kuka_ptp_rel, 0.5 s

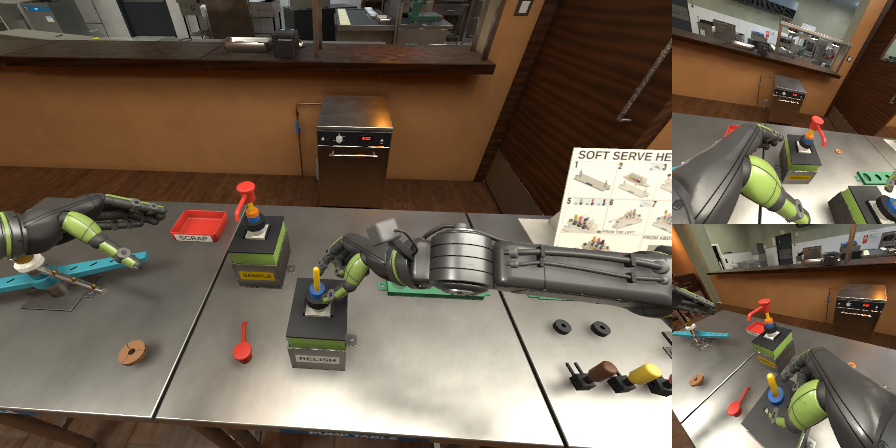R joints 85 34 -92 124 54 -42 97, 372 86 1048, -28 62 -74, 92 39 -2, 24, tips 15 20 125, 15 73 126, 7 43 74, -10 40 66, -22 40 59. L joints 90 116 -88 125 117 -37 33, 363 374 1115, 25 -73 -64, -94 -33 0, 96, tips 15 12 123, 21 -106 124, 4 -106 125, -13 -107 122, -28 -104 102. Torso joints 462. Base. Head 11 43. Camera 103 18 1436, 72 13 -68, 18 -98 0

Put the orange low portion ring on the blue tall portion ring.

R: PTP_REL {A1 10.45, A2 2.34, A3 3.19, A4 -0.24, A5 16.31, A6 -1.48, A7 -5.53}
R: GRIP(23.8)
L: PTP_REL {A1 0.04, A2 -0.05, A3 -0.02, A4 -0.12, A5 0.08, A6 -0.06, A7 -0.08}
